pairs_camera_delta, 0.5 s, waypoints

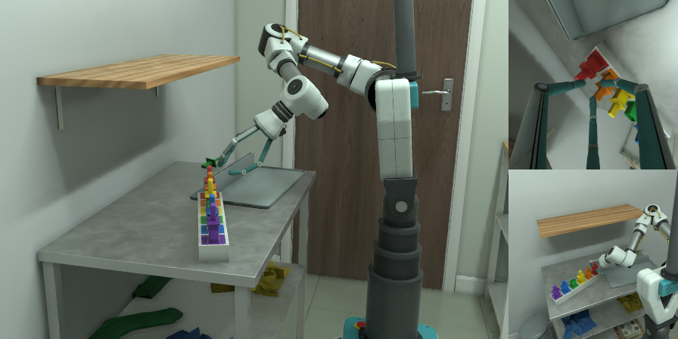R -79 -11 1609, -72 67 19, 26 51 -82, 35, tips 0 -24 200, 20 11 199, -21 12 199. Base. Camera 567, 1 -96 -27

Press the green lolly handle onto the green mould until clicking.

position x=+4 y=-25 z=+105 rotation rx=-11.7 ry=+42.9 rz=+13.2 grip=+1 thumb thumb_x=+0 thumb_y=+1 thumb_z=+0 index index_x=+1 index_y=+1 index_z=+0 middle middle_x=+1 middle_y=+0 middle_z=+1 | base forward=+0 left=+0 turn_left=+0.0
